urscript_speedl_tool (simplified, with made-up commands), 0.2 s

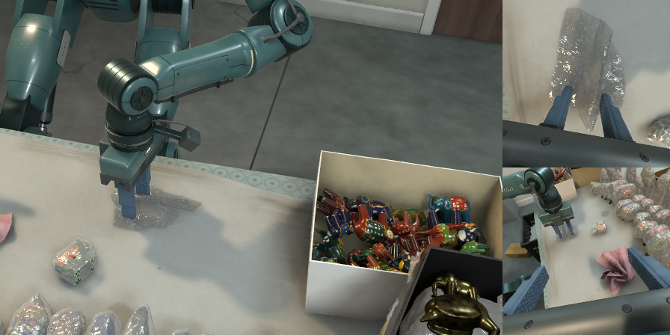R -430 497 727, 79 50 -36, -41 -1 -91, 110. L -135 684 694, 0 100 0, -31 0 -95, 38. Camera 699, 4 66 75, 100 -6 0

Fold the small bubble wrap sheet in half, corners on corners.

right: speedl(in_tool([0.000, 0.000, 0.000, 0.00, 0.00, 0.00]), a=5)
right: rq_move(0)
left: speedl(in_tool([0.003, 0.001, -0.018, 0.00, 0.00, 0.00]), a=5)
left: rq_move(181)
